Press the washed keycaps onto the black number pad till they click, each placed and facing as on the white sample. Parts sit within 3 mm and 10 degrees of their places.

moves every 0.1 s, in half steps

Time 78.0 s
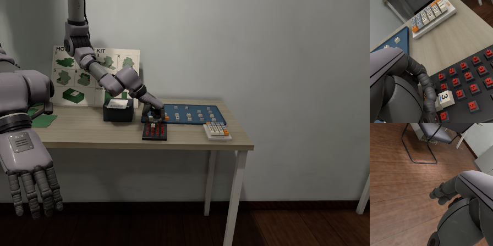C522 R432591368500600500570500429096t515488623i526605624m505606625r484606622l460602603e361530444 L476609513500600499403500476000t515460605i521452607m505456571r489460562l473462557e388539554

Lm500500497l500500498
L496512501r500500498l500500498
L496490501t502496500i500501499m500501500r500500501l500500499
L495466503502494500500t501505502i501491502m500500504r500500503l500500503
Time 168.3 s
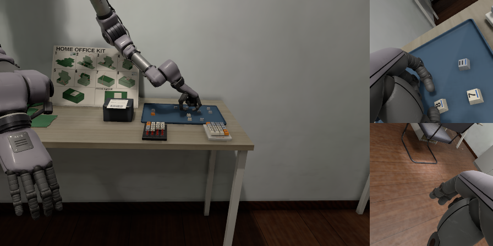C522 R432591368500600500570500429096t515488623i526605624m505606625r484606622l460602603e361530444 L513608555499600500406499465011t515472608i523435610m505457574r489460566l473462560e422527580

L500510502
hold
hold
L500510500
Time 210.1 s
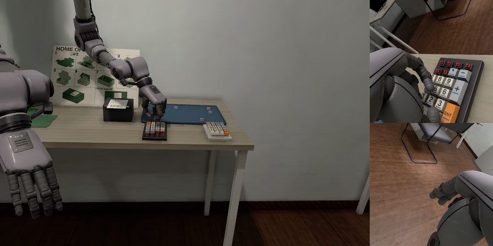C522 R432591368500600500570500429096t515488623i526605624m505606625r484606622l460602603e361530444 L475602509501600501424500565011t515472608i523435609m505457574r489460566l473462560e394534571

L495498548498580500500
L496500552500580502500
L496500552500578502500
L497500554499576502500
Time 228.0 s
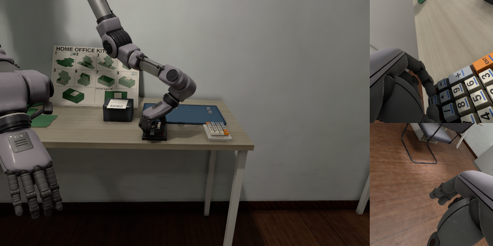C522 R432591368500600500570500429096t515488623i526605624m505606625r484606622l460602603e361530444 L476608487496600494597505523005t515469608i522443609m505457570r489460563l473462557e437532526

Lt500502500i500498500
L500500500t500504500i500496500
L500492500i500496500
L500484500t500504501
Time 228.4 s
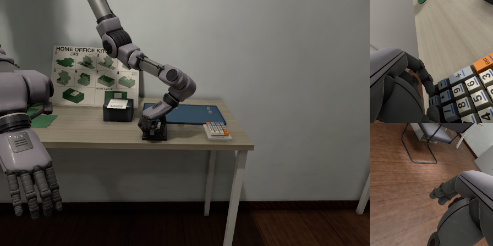C522 R432591368500600500570500429096t515488623i526605624m505606625r484606622l460602603e361530444 L476608487496600494597505523009t515472608i522439609m505457570r489460563l473462557e437532527

hold
Lt500499500i500499500m500500502r500500502l500500501
L500500500t500497499m500500503l500500502
Lr500500502l500500502
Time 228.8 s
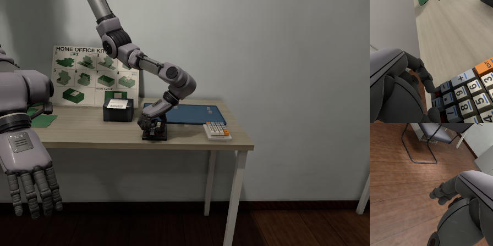C522 R432591368500600500570500429096t515488623i526605624m505606625r484606622l460602603e361530444 L476606487496600494597505523010t515472608i522437609m505457573r489460565l473462558e437533528

Lt500498500i500502500m500500502r500500502l500500502
L502498501t500495500i499505500
L504496501
L504498501i499505500
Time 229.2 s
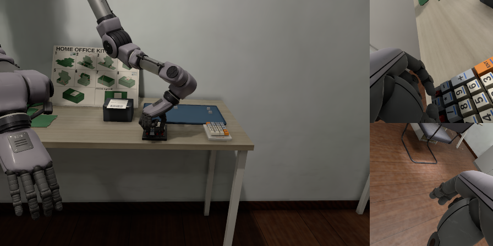C522 R432591368500600500570500429096t515488623i526605624m505606625r484606622l460602603e361530444 L476606487496600494597505523003t515467608i522442609m505457574r489460566l473462560e437532528

Lt500497500i499505500
L500504500i499505500
L500506500t500497500i499505500
L500510500t500496500i499504500
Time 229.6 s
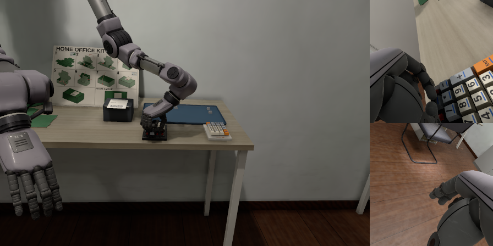C522 R432591368500600500570500429096t515488623i526605624m505606625r484606622l460602603e361530444 L477607487496600494597505523000t515464608i521448610m505457574r489460566l473462560e437532527

L498514500t500496500
L498516500t500496500
L500516500t500496500
L498518500
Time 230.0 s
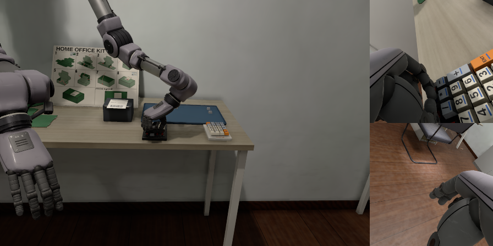C522 R432591368500600500570500429096t515488623i526605624m505606625r484606622l460602603e361530444 L477608488496600494597505523000t515460607i521449609m505457574r489460566l473462560e438532526

L496520499t500497501
L494520499
hold
hold
L494494499t500507502i501493502
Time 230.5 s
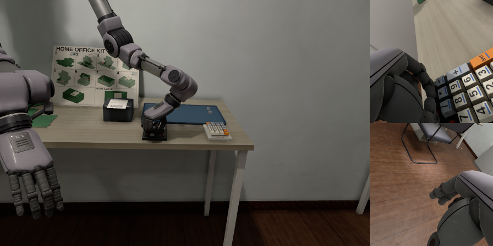C522 R432591368500600500570500429096t515488623i526605624m505606625r484606622l460602603e361530444 L477608488496600495597505523000t515459607i521448608m505457574r489460566l473462560e438531526

L496470507500496500500t500512502i501488502
L508462548500474500500t500514501i501485500
L524468597501450498500i501492499
L530484633502434500500t500503500i500498500
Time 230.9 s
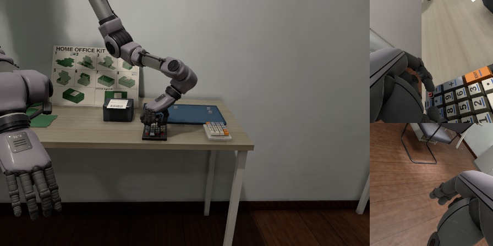C522 R432590368500600500570500429096t515488623i526605624m505606625r484606622l460602603e361530444 L479603496498600495592503539012t515472609i523434609m505457574r489460566l473462560e437533542

L529494635500430500500
L531498635500428502500
L532498632500428502500
L533498634502428500500
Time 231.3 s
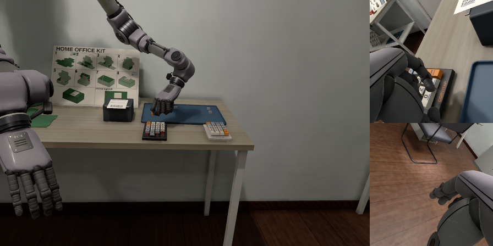C522 R432591368500600500570500429096t515488623i526605624m505606625r484606622l460602603e361530444 L484602521500600496567503574011t515472609i523435610m505457574r489460566l473462560e438521577

L531498636502428500500
L531500635500428500500
L535500634500428502500
L535500634502428501500
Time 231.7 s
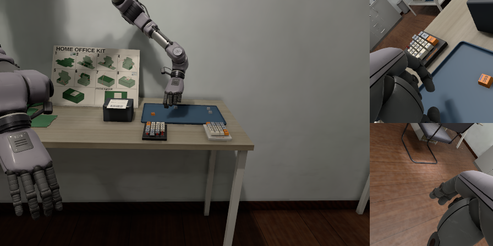C522 R432591368500600500570500429096t515488623i526605624m505606625r484606622l460602603e361530444 L491602552501600498515502599011t515472609i523435610m505457574r489460566l473462560e441501597

L531502628502432501500
L526512615502440501500
L522522589500452500500
L513530554500470500500
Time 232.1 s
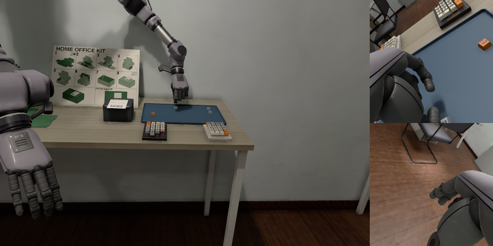C522 R432591368500600500570500429096t515488623i526605624m505606625r484606622l460602603e361530444 L497604575500600500472500596011t515472609i523435610m505457574r489460566l473462560e441494601

L507534527500484500500
L502524508
hold
hold
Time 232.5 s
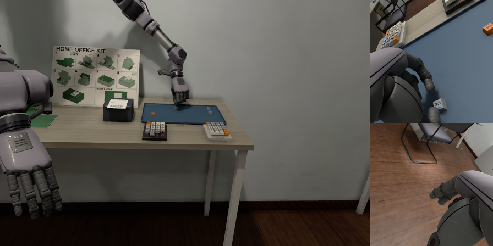C522 R432591368500600500570500429096t515488623i526605624m505606625r484606622l460602603e361530444 L498609579500600499465501594011t515472609i523435610m505457574r489460566l473462560e440499599

hold
L500510500
L500518500
L500520498
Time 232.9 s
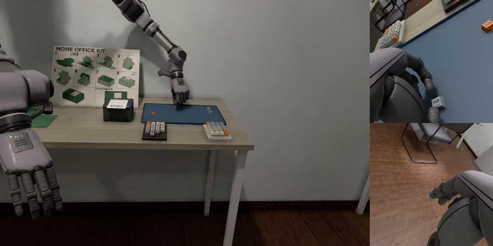C522 R432591368500600500570500429096t515488623i526605624m505606625r484606622l460602603e361530444 L498610579500600500466500594011t515472609i523435610m505457574r489460566l473462560e440501597

L500516500t500497500i500502500
L500510500t500493500i500505500
L500506500i500505500
Lt500497500i499505500
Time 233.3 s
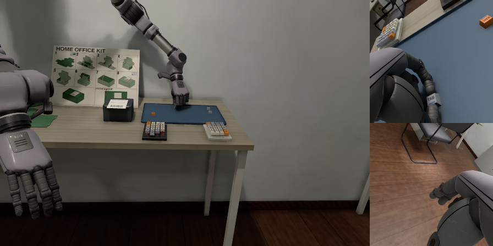C522 R432591368500600500570500429096t515488623i526605624m505606625r484606622l460602603e361530444 L498613579500600500466500594004t515467609i522439610m505457574r489460566l473462560e439504595

Lt500499500i499505500
Lt500502499i500502499m500500499r500500499l500500499
Lm500500498r500500498l500500498
Lt501498499i500502499r500500497
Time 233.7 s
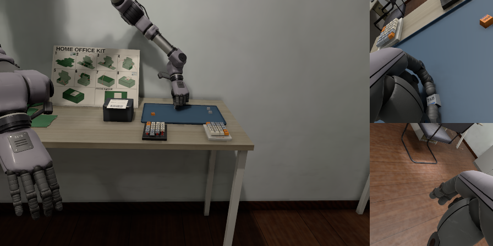C522 R432591368500600500570500429096t515488623i526605624m505606625r484606622l460602603e361530444 L498613579500600500466500594004t515469608i522442610m505457573r489460565l473462559e439504595

L500500500m500500498l500500498
hold
Lt500498499m500500498r500500499
L500496500i500502499
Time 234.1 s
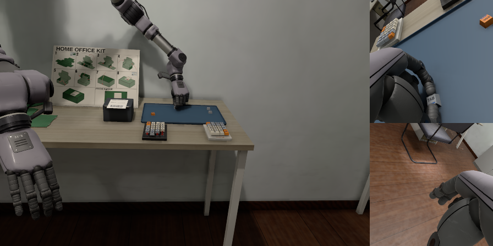C522 R432591368500600500570500429096t515488623i526605624m505606625r484606622l460602603e361530444 L498613579500600500466500594004t516468608i522442610m505457571r489460563l473462557e439504595

L500476498
L499454488502502500500
L492446452
L484454409500504500500
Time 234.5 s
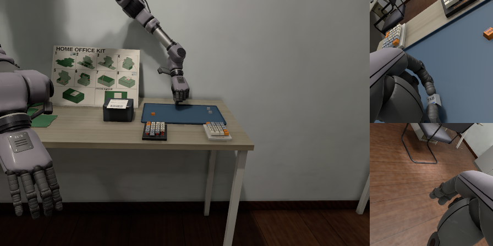C522 R432591369500600500570500429096t515488623i526605624m505606625r484606622l460602603e361530444 L497605575500600501466499594004t515468608i522442610m505457570r489460563l473462557e441495602

L475476381499504502500
L473492371498504500500
L474500368498504500500
L475498366498504499500
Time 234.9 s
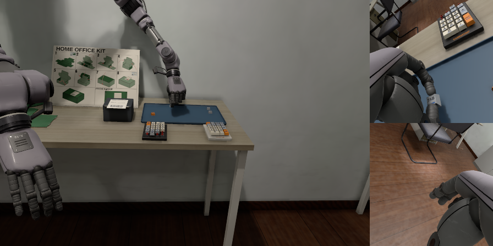C522 R432591368500600500570500429096t515488623i526605624m505606625r484606622l460602603e361530444 L492602550499600500470499595003t515468608i522442610m505457570r489460563l473462557e436498602

L480498367500504498500
L478500369500504498500
L477500372500504500500
L477500372500504500500
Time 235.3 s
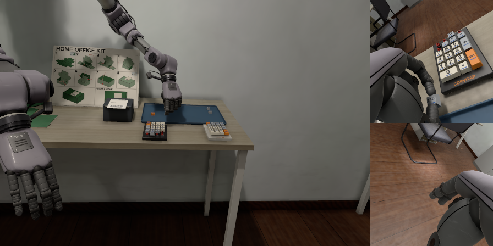C522 R432591368500600500570500429096t515488623i526605624m505606625r484606622l460602603e361530444 L488602522499600500472500596003t515468608i522442610m505457570r489460563l473462557e425518590

L477500372500504498500
L478500376500504498500
L479502388500504500500
L484506409
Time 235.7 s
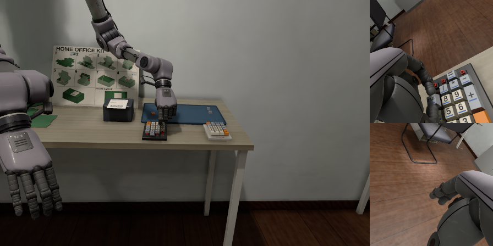C522 R432591368500600500570500429096t515488623i526605624m505606625r484606622l460602603e361530444 L484602497500600500475500597003t515468608i522442610m505457570r489460563l473462557e417534568

L490514441502502500500
L494520466
L497514486500502500500
hold
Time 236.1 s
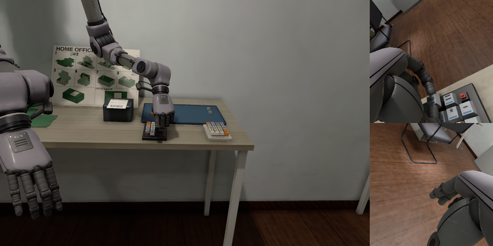C522 R432591368500600500570500429096t515488623i526605624m505606625r484606622l460602603e361530444 L482605488500600500476500597003t515468608i522442610m505457570r489460563l473462557e415538558

L500500502
hold
L500502500
L500508500
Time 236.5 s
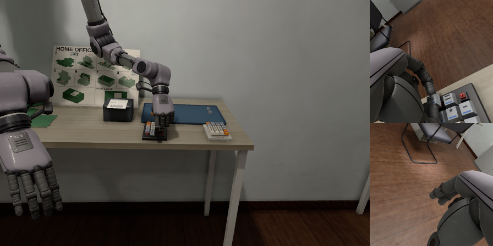C522 R432591368500600500570500429096t515488623i526605624m505606625r484606622l460602603e361530444 L482605488500600500476500597003t515468608i522442610m505457570r489460563l473462557e415538558

L502512500500498500500
L500512500
L500510500
hold
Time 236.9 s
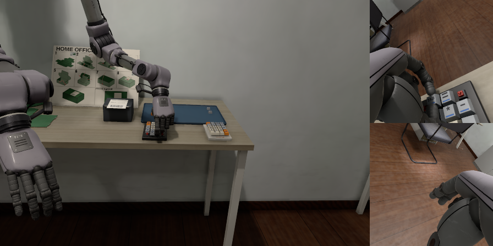C522 R432591368500600500570500429096t515488623i526605624m505606625r484606622l460602603e361530444 L482607488500600500476500597003t515468608i522442610m505457570r489460563l473462557e415538557

hold
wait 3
L500502500
L502502500t500499500
L502502500i500501500
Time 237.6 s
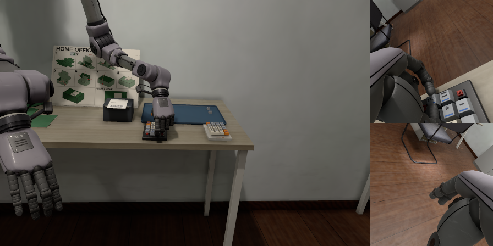C522 R432591368500600500570500429096t515488623i526605624m505606625r484606622l460602603e361530444 L482608488500600500476500597004t515468608i522442610m505457570r489460563l473462557e415538557

L500502500t500501500i500499500
hold
Lt500502500i500499500
L500502500i500498500
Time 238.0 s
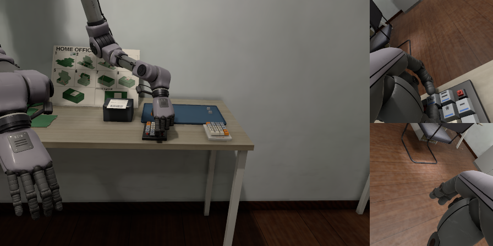C522 R432591368500600500570500429096t515488623i526605624m505606625r484606622l460602603e361530444 L482608488500600500476500597005t515469608i522441610m505457570r489460563l473462557e415538557

L500500500t500503500i500497500
L500492500t500503500i500498500
L500486500t500503500
hold
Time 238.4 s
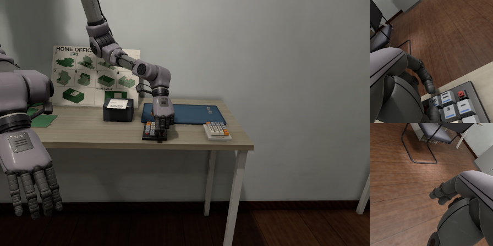C522 R432591368500600500570500429096t515488623i526605624m505606625r484606622l460602603e361530444 L482607488500600500476500597009t515472608i522438610m505457570r489460563l473462557e415538557

Lt500499501i500499500m500500502r500500501l500500501
Lm500500503r500500502l500500502
L500498500t500498500m500500503r500500503l500500502
hold
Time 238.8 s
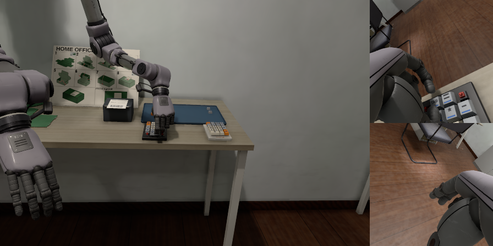C522 R432591368500600500570500429096t515488623i526605624m505606625r484606622l460602603e361530444 L482606488500600500476500597009t515471609i522437610m505457573r489460565l473462558e415538557

Lt500498500i500502500m500499502l500500501
Lt500495500i499506499
L502498500
Lt500496500i499505500
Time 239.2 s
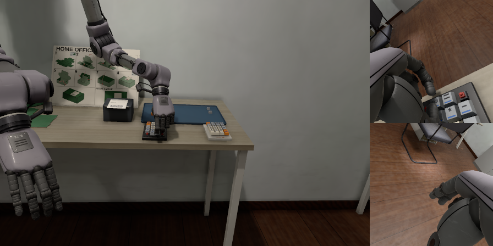C522 R432591368500600500570500429096t515488623i526605624m505606625r484606622l460602603e361530444 L482606488500600500476500597002t515467608i522442609m505456575r489460566l473462559e415538557

L502500500i499505500
L500504500t500497500i499505500
L500506500t500497500i499505500
L500510500t500496500
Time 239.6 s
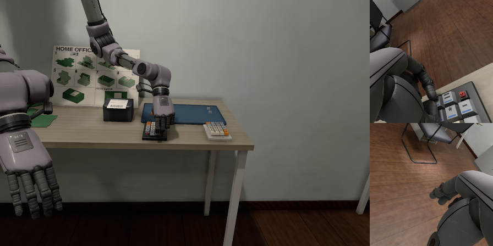C522 R432591368500600500570500429096t515488623i526605624m505606625r484606622l460602603e361530444 L482607488500600500476500597000t515463609i521448610m505456575r489460566l473462559e415538557

L500512500t500496500
L498516500t500496500
L498518500t500498500
L498520500t501497499i500504498m500501499
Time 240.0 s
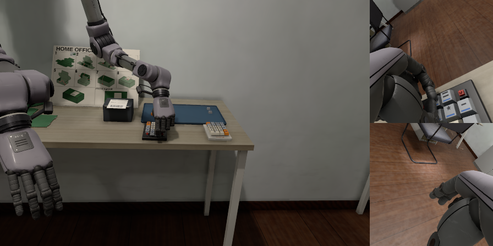C522 R432591368500600500570500429096t515488623i526605624m505606625r484606622l460602603e361530444 L483608488500600500476500597000t515460608i521450609m505456575r489460566l473462559e415538556

L496522501t501494497i499507496m500500497r500500497l500500498
L497522503t501491496i499509495
L497520503m500500497r500500497l500500497
Lm500500497r500500497
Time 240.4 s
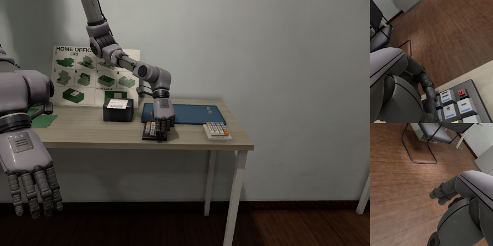C522 R432591368500600500570500429096t515488623i526605624m505606625r484606622l460602603e361530444 L483609488500600500476500597000t515461606i521452607m505456571r489460563l473462557e415538556

Lm500500497l500500498
L497514503r500500498l500500498
L495496503t501496499i500501499m500501500r500500501l500500499
L494474510500504500500t501505502i501491502m500500503r500500504l500500503
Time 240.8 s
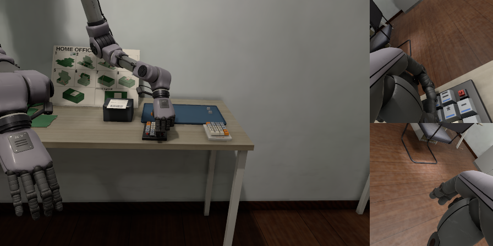C522 R432591368500600500570500429096t515488623i526605624m505606625r484606622l460602603e361530444 L483608488500600500476500597000t515460606i521452608m505456569r489460560l473462555e415538556

L491462539500522500500t500511502i501484502m500500505r500500505l500500505
L489464573500544500500t500511502i501486502r500500504
L485480598500562500500
L482490610498570500500t500503500m500500501
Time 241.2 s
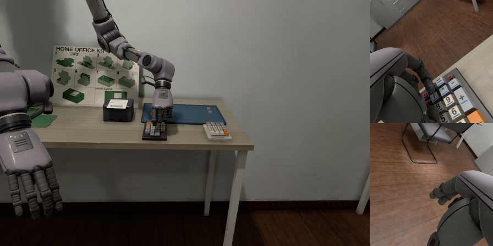C522 R432591368500600500570500429096t515488623i526605624m505606625r484606622l460602603e361530444 L481602498500600500496500600009t515470608i522437610m505456574r489460566l473462559e421531571

L482498610499570502500i500499500
L482500611500570502500
L482500610500570502500
L480500610500572502500
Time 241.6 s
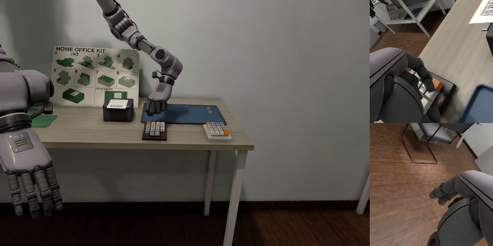C522 R432591368500600500570500429096t515488623i526605624m505606625r484606622l460602603e361530444 L476602523501600500549499587012t515472608i523435610m505456574r489460566l473462560e431520585

L482500610500570502500
L483504605500566502500
L483514591500556502500
L485524574500546502500
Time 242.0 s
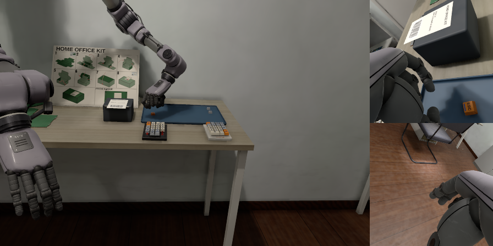C522 R432591368500600500570500429096t515488623i526605624m505606625r484606622l460602603e361530444 L472603543501600499583500557012t515472608i523435610m505456574r489460566l473462560e435514590

L489532548502532501500
L495530522502516501500
L498520507
L500508502
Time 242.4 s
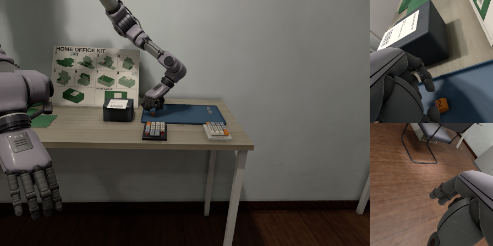C522 R432591368500600500570500429096t515488623i526605624m505606625r484606622l460602603e361530444 L471608550500600500590500544012t515472608i523435610m505456574r489460566l473462560e433517586

hold
hold
L500508500
L500518500
